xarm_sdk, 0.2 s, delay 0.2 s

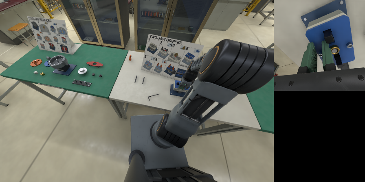R 362 -187 98, 1 0 -100, 88 -47 1, 14. Base. Camera 7 163 661, 51 -3 -86, -5 -100 0
arm.set_servo_cartesian([361.6, -187.1, 97.9, 179.5, 0.0, 62.1])
arm.set_gripper_position(125)
base.move(0.0, 0.0, 0.0)

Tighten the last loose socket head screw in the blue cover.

arm.set_servo_cartesian([353.6, -186.0, 98.8, 179.5, 0.5, 99.9])
arm.set_gripper_position(124)
